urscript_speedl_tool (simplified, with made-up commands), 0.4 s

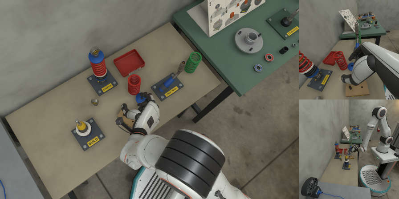R 19 992 327, -40 69 60, 82 -2 57, 46, tips 21 20 177, 21 113 178, 9 62 105, -14 57 93, -31 55 84. Camera 1092, 8 94 32, 100 -9 0

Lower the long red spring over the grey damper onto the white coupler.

speedl(in_tool([0.016, 0.095, 0.060, 0.18, 0.02, -0.09]), a=5)
rq_move(168)
set_thumb([0.000, 0.000, 0.000])
set_index([0.000, 0.000, 0.000])
set_middle([0.000, 0.000, 0.000])
set_ring([0.000, 0.000, 0.000])
set_little([0.000, 0.000, 0.000])
